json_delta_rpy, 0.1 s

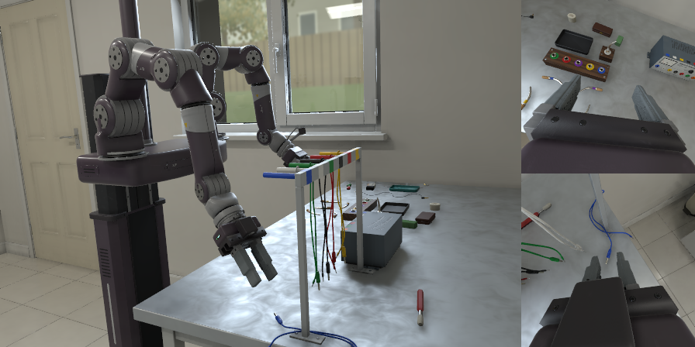R 525 -289 886, 66 -23 -72, -33 -94 0, 32. L 354 396 961, 79 8 -61, 13 -99 3, 94. Base. Camera 958 -1003 1243, -50 85 -18, 86 50 -6

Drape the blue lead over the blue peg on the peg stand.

{"right": {"position": {"x": 5.5, "y": -0.9, "z": -7.7}, "rotation": {"roll": 0.4, "pitch": 0.0, "yaw": -2.3}}}
